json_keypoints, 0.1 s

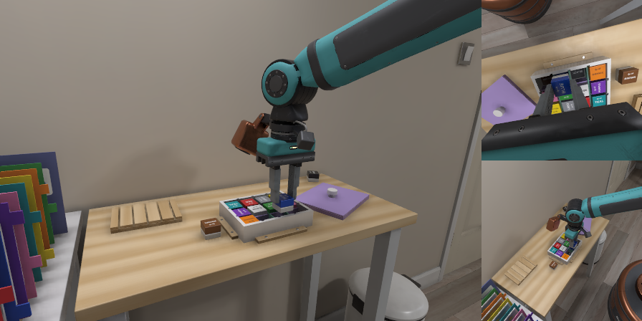R 623 131 73, 0 0 -100, 15 99 0, 32. Camera 234 504 294, 80 -54 -27, -56 -83 1
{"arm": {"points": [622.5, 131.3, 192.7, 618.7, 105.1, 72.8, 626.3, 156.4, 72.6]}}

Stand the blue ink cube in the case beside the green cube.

{"arm": {"points": [622.4, 131.2, 189.6, 619.3, 109.1, 69.7, 625.7, 152.4, 69.6]}}
